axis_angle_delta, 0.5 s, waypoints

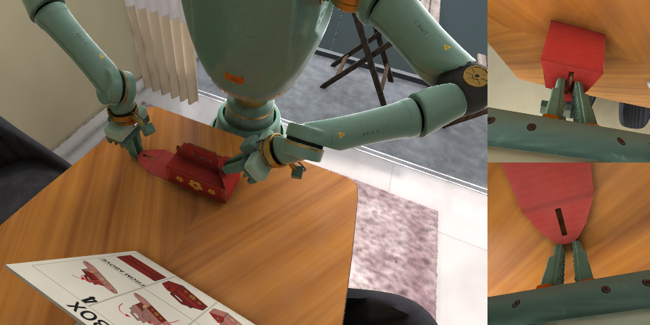R 430 -162 754, -1 -1 -100, 100 2 -1, 14. L 424 121 840, 3 -71 -71, 100 3 0, 13. Camera 827 304 1386, -60 -22 -77, -42 91 6

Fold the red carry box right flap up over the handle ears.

right position: 0.1 -0.1 1.0; rotation: 1.00 0.02 0.02 18.2
left position: 0.0 -0.2 -0.1
